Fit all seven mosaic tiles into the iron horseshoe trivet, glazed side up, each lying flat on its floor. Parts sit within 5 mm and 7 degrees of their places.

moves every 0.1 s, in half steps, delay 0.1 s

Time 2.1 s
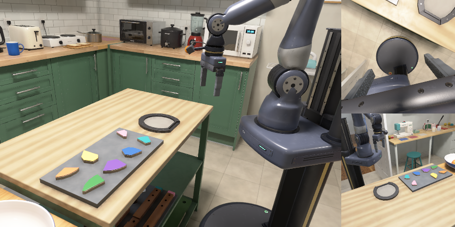C523 R540569466500600500470500595110e609462459

hold
B502503496
B506512486
B513523472
B520534459
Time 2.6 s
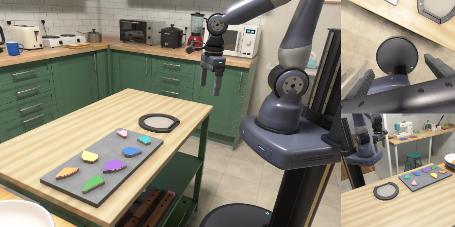C523 R540569465500600500473500596110e609462456

B526543448
B529548441
R499500498 B531551436
B532553434
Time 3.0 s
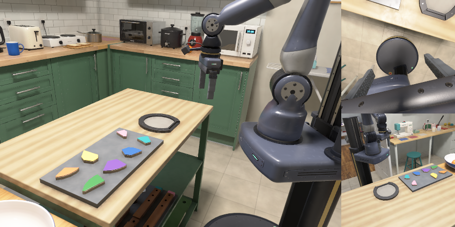C523 R535569456500600500489500599110e603462439

B531551436
B530548440
B525541449
B519533459
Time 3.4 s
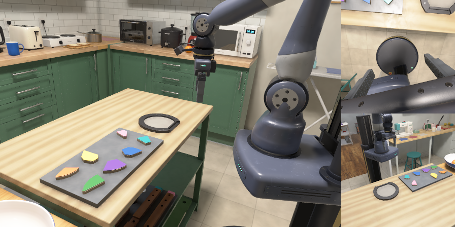C523 R528569448500600500508500600110e591462418

B513523472
B506511486
hold
hold
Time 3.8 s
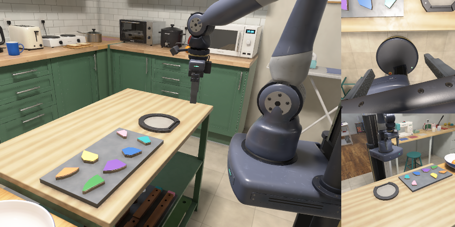C523 R525569445500600500515500599110e584462409

hold
hold
hold
hold
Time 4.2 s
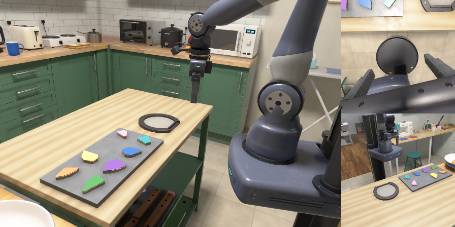C523 R525569445500600500515500599110e584462409

R488510497500490500460
R472522494500482500460
R455536492500476500460
R446546490500474500500
R439550487500474500500
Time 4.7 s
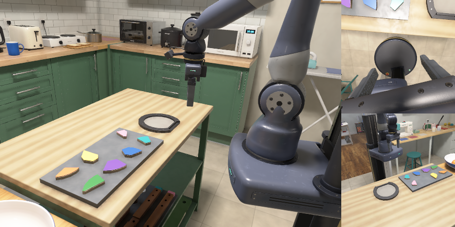C523 R520574444500600500503500600089e578463413

R433552487498474501500
R432554485498472501500
R433554487501472502500
R433554487501474502500
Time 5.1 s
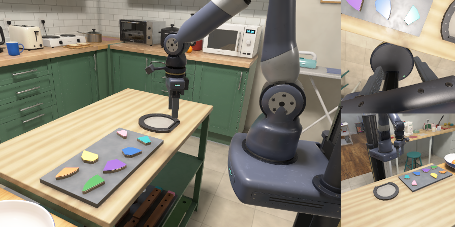C523 R505585441501600500482500598067e559466419

R435554485498474501500
R435554485498472501500
R433554487500472503500
R433558487500474503500
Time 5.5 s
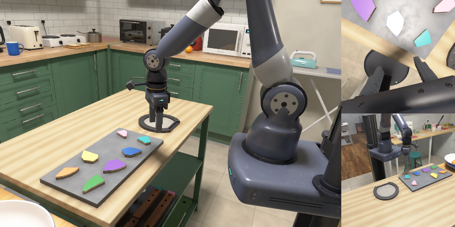C523 R491598438501600500462500593067e541473422

R433562487500474500500
R439556487500474500500
R446542487500474503500
R461526493500478503500
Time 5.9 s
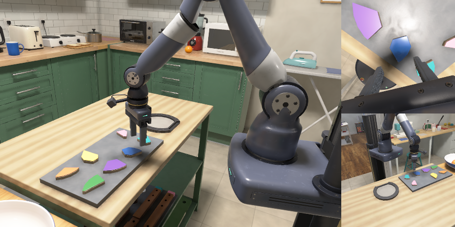C523 R476611435501600500445501583067e525484423

R473514496500482500500
R488504497
hold
hold
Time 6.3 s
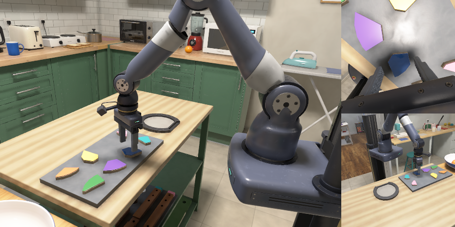C523 R469615433501600500434500575067e520489423

hold
hold
R504498502
hold
hold
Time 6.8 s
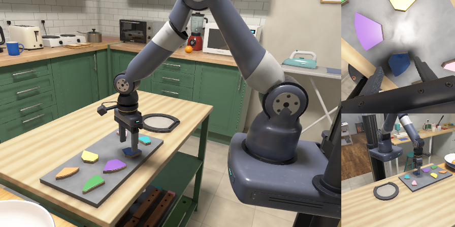C523 R470614433501600500435500576067e520489423

R503498500
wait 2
R501516502498498501500
R500532503
R500532503501498502500
R501520502501498502460
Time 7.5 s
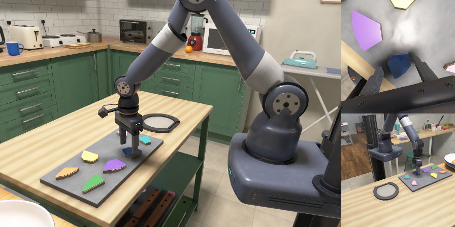C523 R470618434500600499434501575067e518491423

R503510500500500500460
R501504502500500500460
R500500500500500500460
R502500499500500500490
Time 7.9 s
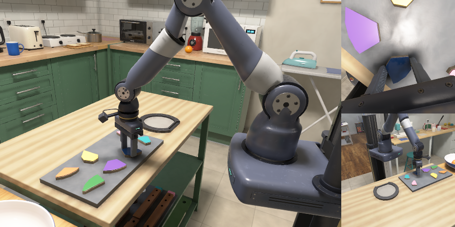C523 R470621434500600500433500575051e516492424

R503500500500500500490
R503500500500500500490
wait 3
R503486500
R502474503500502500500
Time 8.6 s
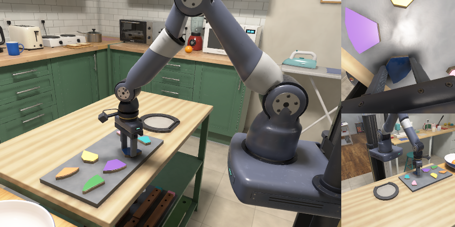C523 R470621434500600500434500575050e516492424

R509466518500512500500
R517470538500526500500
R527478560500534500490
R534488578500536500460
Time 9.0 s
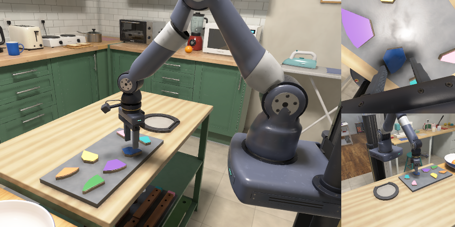C523 R472615439500600500444500583052e521489425

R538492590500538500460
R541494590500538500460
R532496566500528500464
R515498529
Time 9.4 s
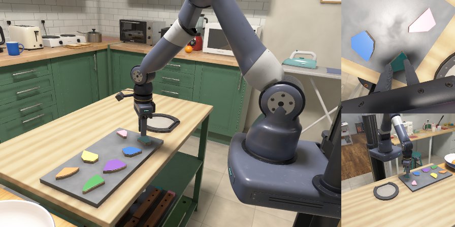C523 R480613458500600499469501595022e526487435

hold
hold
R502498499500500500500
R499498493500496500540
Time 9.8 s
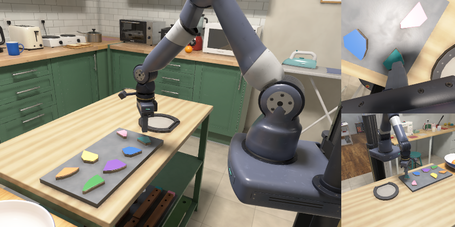C523 R481613460500600499471500596000e527487437

R491500476500486500540
R480502455502476499540
R471502434502472499540
R466502422500470500540
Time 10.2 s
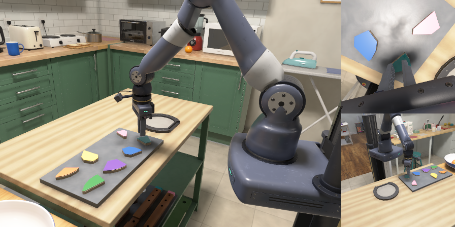C523 R478613453501600500459500591023e525487434

R466502422498468501540
R469504432498470501500
R479504451498476501500
R489502470500486500500
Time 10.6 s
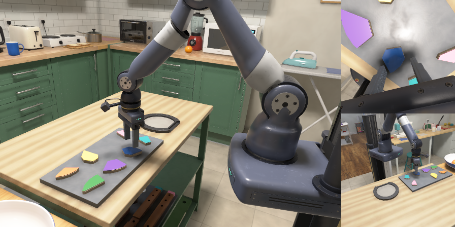C523 R471614437501600500440500580059e521488426

R496500488500494500500
R500500497
hold
hold
R501514502
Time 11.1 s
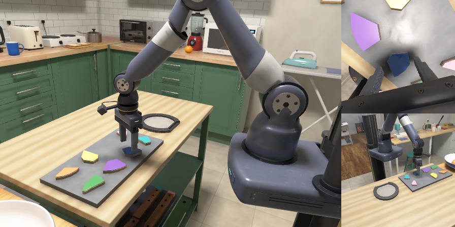C523 R470615435501600500436500577067e520489423

R501530502
R501530502
R501520502500500503460
R500510500500500503460
